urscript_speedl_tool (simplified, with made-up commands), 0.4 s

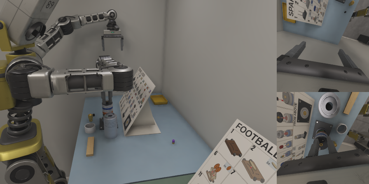R -163 383 876, 0 100 0, -76 0 -65, 27. L -169 156 1222, 0 100 0, -97 0 -24, 110. Base. Camera 1397, 0 35 93, 100 -1 0

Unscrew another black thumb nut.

right: speedl(in_tool([0.001, -0.002, 0.001, 0.00, 0.00, -0.26]), a=5)
right: rq_move(255)
left: speedl(in_tool([0.000, 0.000, 0.000, 0.00, 0.00, 0.00]), a=5)
left: rq_move(0)
set_base([0.000, 0.000, 0.000])
